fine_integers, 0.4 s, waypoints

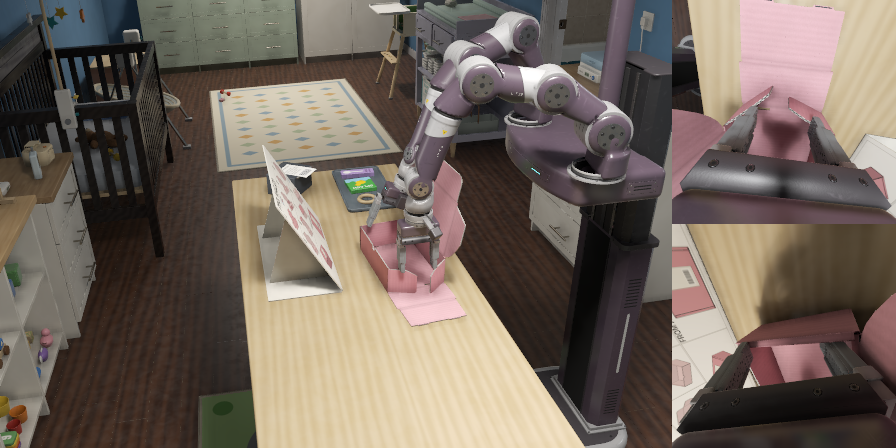R 483 -118 71, 38 -3 -92, -92 3 -38, 94. L 461 117 81, -1 -1 -100, 100 1 -1, 72. Base. Camera 874 1510 961, -13 -88 -47, -98 17 -4
48306,-11806,7139,-19839,20480,-4276,9371,46099,11675,8119,22128,22296,-179,7152,0,0,0

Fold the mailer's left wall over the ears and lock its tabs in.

48069,-12490,6957,-20741,20081,-4329,9357,45914,11887,6917,22311,22399,-357,6991,0,12,0
